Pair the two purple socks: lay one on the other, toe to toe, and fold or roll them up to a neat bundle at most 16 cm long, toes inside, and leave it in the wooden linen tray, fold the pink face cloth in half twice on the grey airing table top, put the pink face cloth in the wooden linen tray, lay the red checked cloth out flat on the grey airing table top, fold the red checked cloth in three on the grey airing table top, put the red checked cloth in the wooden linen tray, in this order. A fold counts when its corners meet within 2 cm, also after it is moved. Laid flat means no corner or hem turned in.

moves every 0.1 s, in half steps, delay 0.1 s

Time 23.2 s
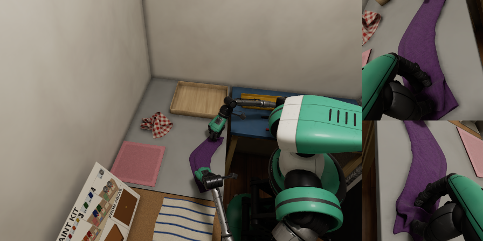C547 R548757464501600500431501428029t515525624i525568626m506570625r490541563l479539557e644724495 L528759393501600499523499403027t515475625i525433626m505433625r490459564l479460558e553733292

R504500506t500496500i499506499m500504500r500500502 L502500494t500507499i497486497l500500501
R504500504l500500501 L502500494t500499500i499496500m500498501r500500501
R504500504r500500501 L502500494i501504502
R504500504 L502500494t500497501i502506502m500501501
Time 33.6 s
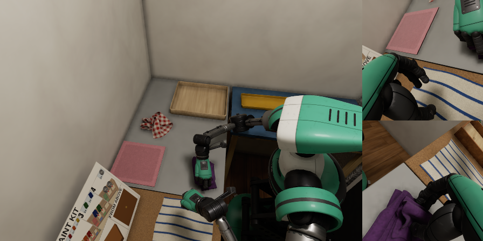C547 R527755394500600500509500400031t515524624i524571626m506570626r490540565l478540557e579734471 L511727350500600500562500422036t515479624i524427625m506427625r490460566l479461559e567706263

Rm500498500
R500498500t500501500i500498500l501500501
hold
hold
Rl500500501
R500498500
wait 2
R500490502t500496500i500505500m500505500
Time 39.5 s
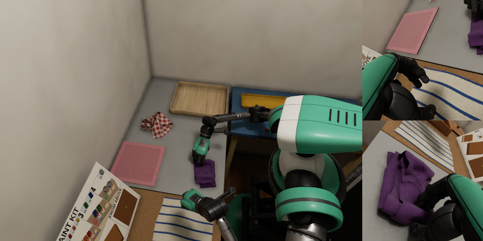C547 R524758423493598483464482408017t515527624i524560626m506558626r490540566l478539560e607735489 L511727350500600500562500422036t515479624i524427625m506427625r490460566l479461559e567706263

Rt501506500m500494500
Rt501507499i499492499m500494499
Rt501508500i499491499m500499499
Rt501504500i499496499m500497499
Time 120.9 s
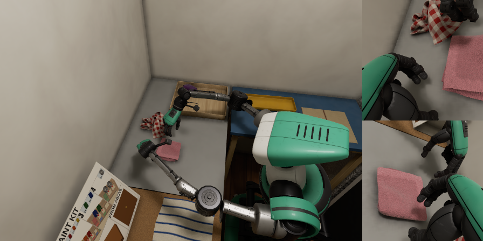C547 R486737460500600500431500428043t515518625i523576625m506576625r490540566l478539560e578717499 L458749429505600503536501407054t515488625i524418625m506419626r490460566l479461559e523707347

R513492519500536500500 L523528536498506506500e503506514
R513490517500534500500t500499500m500501500 L516536525500504504500e503510510
R513490515500534500500 L507536514e502514504
R513490515500536500500 L502530506500502502500
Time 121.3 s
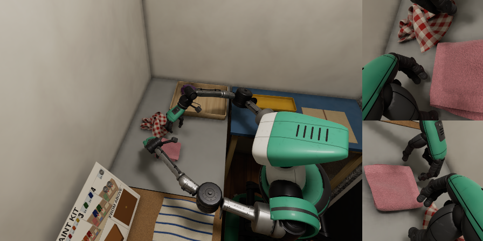C547 R489736464500600500414500449043t515518625i523576625m506576625r490540566l478539560e584714502 L463756437500600501531501405054t515488625i524418625m506419626r490460566l479461559e524709351

R513492517500536500500 L500520500
R511490517500534500500i500501500
R511492515502532500500
R511492515502530500500
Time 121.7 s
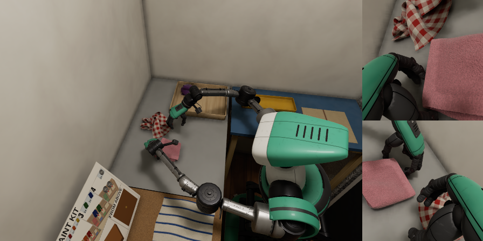C547 R492734467500600499404499473045t515517624i523576625m506577625r490540566l478539560e589713504 L463760437500600501530501405054t515488625i524418625m506419626r490460566l479461559e524711351

R509492511500524500500
R509494509500518500500
R504496506500512500500
R502498502
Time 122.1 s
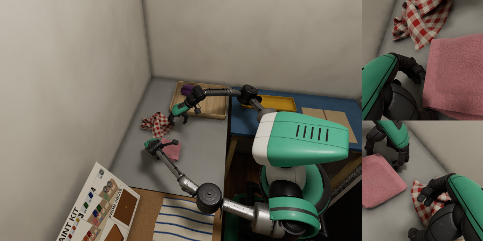C547 R494733470500600500400500492045t515517624i523577625m506577625r490540566l478539560e592712505 L463760437500600501530501405054t515488625i524418625m506419626r490460566l479461559e524711351

hold
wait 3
L502500500
L502502500
L500504500
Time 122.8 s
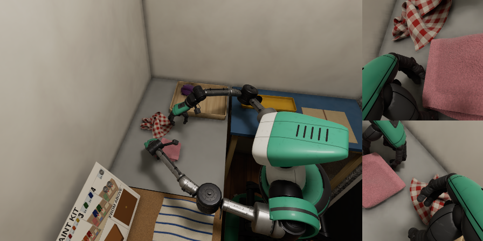C547 R494733470500600500400500494045t515517624i523577625m506577625r490540566l478539560e592712505 L463760437500600501530501405054t515488625i524418625m506419626r490460566l479461559e524711351

L500506500t500497500i500503500m500503500
L500504502t500493499i500502500m500503499r500500499
L500504502t501486499i500505500m500506499r500500497l500500498
L500506504t502477496i499511499m500510498
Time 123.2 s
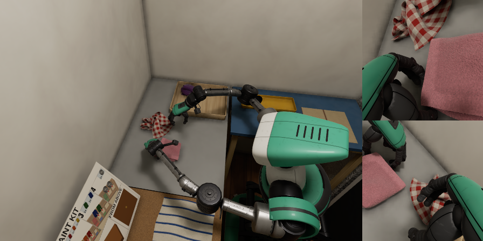C547 R494733470500600500400500494045t515517624i523577625m506577625r490540566l478539560e592712505 L463761438500600501530501405048t515484624i524420625m506421625r490460566l479461559e524711351

L498504504t503469491i499517497m500515496r500500497l501500497
L498504504t502473491i499518497m499515496r500500497
Lt501487496i499511498m500510498r500500497l501499498
L500502502t499502502i500504500m500502501r500500497l500500498
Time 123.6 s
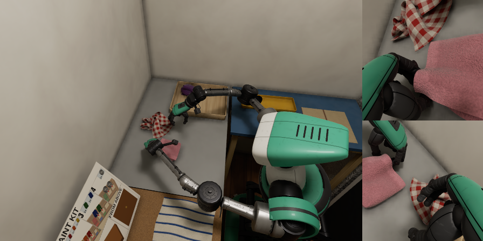C547 R494733470500600500400500494045t515517624i523577625m506577625r490540566l478539560e592712505 L462761439500600501530501405003t517455617i523435623m506437621r490460562l479460556e524711353

Lt499506504i500502501m500499502r500500497l500500498
Lt499507504m500499502l500500498
Lt499507503i500500501r500499497l500499498
Li501500501m500500501r500499498
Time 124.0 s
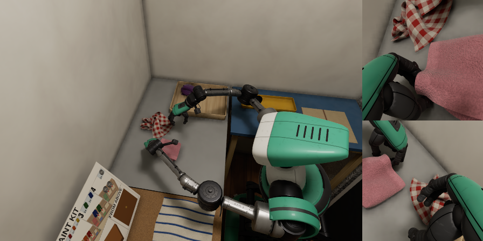C547 R494733470500600500400500494045t515517624i523577625m506577625r490540566l478539560e592712505 L462761439500600501530501405009t516461622i523436624m506437624r490460559l479460554e525711354

Lt500504501r499498500
Lt500503501r500499502l500500501
Lm500499501r500500503l500501502
Lt500502501r500501503l500501503
Li500499501r500501503
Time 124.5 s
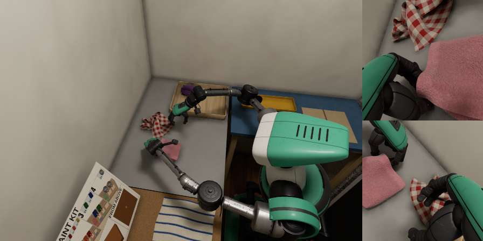C547 R494733470500600500400500494045t515517624i523577625m506577625r490540566l478539560e592712505 L462761439500600501531501405014t515466623i524437625m506437624r490458559l478460554e525711354

L502500498l501500502
L502490498t500503501i500498500m500499500r500500502
L500478496t500507501i500494500m500495500r500500502l500500502
L495466492500498500500t500507500i500496500m500496500r500500502l500501502
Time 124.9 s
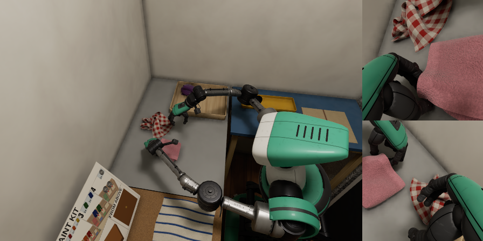C547 R494733470500600500400500494045t515517624i523577625m506577625r490540566l478539560e592712505 L462760439500600501530501405016t515467624i524436625m506436625r490459563l479460556e525711353

L493462484502496498500t500512500i500491500m500491500r500500502l500501502
L488466471502496496500t500511500i500492500m500491500r500500502l500500502
L479472457501494492500i500493500
L472474448501490492500
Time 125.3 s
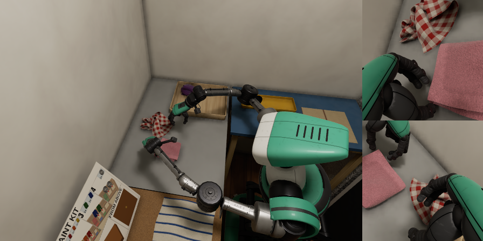C547 R494732470499600500400499494045t515517624i523577625m506577625r490540566l478539560e592712505 L461753435501600502533501405037t515479624i524427625m506427625r490459565l478461559e524708351

L470476446503490492500
L472478448503490492500
L472478448503490490500
L475478452501490492500
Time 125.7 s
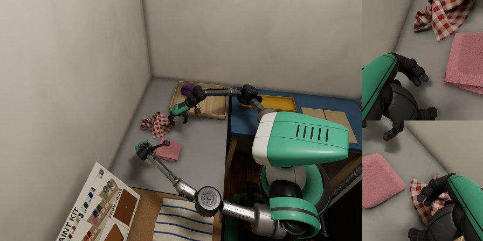C547 R494733470500600500400500494045t515517624i523577625m506577625r490540566l478539560e592712505 L455748424507600504540501408044t515483625i524424625m506423625r490459566l478461560e522707345

L479482455502492494500
L486486469502494496500
hold
L498498498
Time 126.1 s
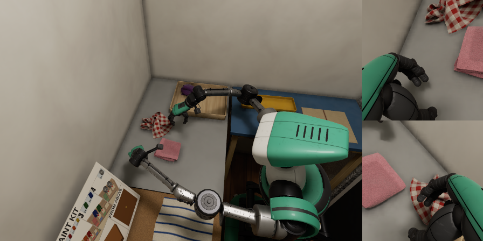C547 R494733470500600500400500494045t515517624i523577625m506577625r490540566l478539560e592712505 L450745415512599506545500411044t515483625i524424625m506423625r490459566l478461560e521705343

hold
hold
L510498503500492500500t500505500i500495500m500495500e496492470
L520500505498482502500t500511500i500489500m500490500
